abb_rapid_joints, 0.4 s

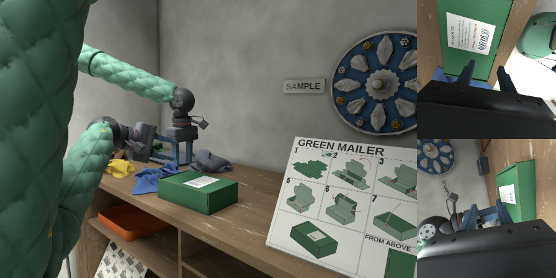R joints -20 0 -22 128 -69 -71 145, 523 -210 211, 69 -65 -32, -30 15 -94, 40. L joints 79 5 -112 91 77 -68 -26, 631 -212 151, 1 0 -100, -89 46 -1, 50. Torso joints 936. Base. Camera -294 -523 379, 96 23 -15, 23 -97 1
T_ROB_R: MoveAbsJ [-19.9,-0.4,-21.5,128.3,-69.0,-70.9,145.2], vmax, fine, tool0;
T_ROB_R: g_MoveTo 40.3;
T_ROB_L: MoveAbsJ [79.3,4.6,-111.5,91.5,77.1,-68.1,-25.6], vmax, fine, tool0;
T_ROB_L: g_MoveTo 50.2;
Set_torso [935.9];
Set_base [0.0,0.0,0.0];

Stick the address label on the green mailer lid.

T_ROB_R: MoveAbsJ [-19.9,-0.4,-21.5,128.2,-69.0,-70.9,145.3], vmax, fine, tool0;
T_ROB_L: MoveAbsJ [82.4,10.4,-110.7,97.5,78.6,-69.3,-26.6], vmax, fine, tool0;
